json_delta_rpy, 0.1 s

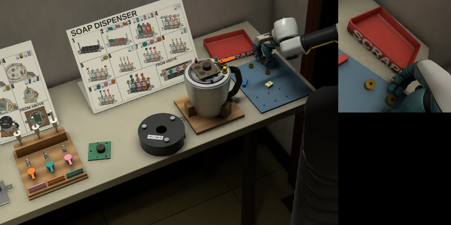R 288 -607 824, 0 1 -100, 59 -81 -1, 24, tips 15 27 124, 24 67 125, 7 67 125, -10 40 66, -22 39 59. Base. Camera 206 1011 2150, 19 -69 -70, -98 -20 -7

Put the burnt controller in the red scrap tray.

{"arm": {"position": {"x": 0.5, "y": -0.3, "z": 3.3}}}
